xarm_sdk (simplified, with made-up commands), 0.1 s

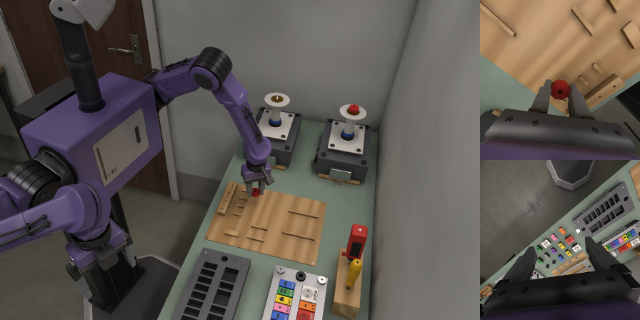R 369 -330 373, 0 0 -100, 29 96 0, 94. L 405 300 60, 0 0 -100, -71 -70 0, 34. Base. Camera 814 -606 1092, -35 66 -66, 88 47 1
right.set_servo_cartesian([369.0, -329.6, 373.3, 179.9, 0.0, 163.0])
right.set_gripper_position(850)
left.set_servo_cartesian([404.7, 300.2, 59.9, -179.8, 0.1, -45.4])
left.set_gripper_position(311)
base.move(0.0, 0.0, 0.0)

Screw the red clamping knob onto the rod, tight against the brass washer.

right.set_servo_cartesian([368.7, -329.4, 373.4, 179.9, 0.0, 163.0])
left.set_servo_cartesian([397.4, 326.8, 114.0, -179.8, 0.1, -33.3])
left.set_gripper_position(220)
base.move(-0.1, 0.0, 0.0)
